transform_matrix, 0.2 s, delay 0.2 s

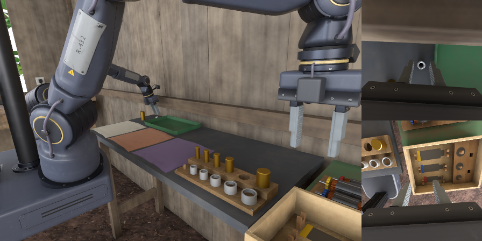R 359 -622 215, 0 0 -100, 0 -100 0, 47. L 691 446 55, 34 -1 -94, 0 -100 0, 33. Base. Camera -17 -752 359, 58 77 -26, 79 -62 -6
right matrix: 1.000 -0.002 -0.002 0.359 -0.002 -1.000 -0.001 -0.622 -0.002 0.001 -1.000 0.215; gripper: 0.047
left matrix: 0.940 -0.003 0.340 0.691 -0.001 -1.000 -0.005 0.446 0.340 0.005 -0.940 0.055; gripper: 0.033
base: 0.000 0.000 0.000

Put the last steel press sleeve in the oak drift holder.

right matrix: 1.000 -0.002 -0.002 0.360 -0.002 -1.000 -0.001 -0.622 -0.002 0.001 -1.000 0.215
left matrix: 0.940 -0.001 0.342 0.691 0.000 -1.000 -0.002 0.446 0.342 0.002 -0.940 0.052
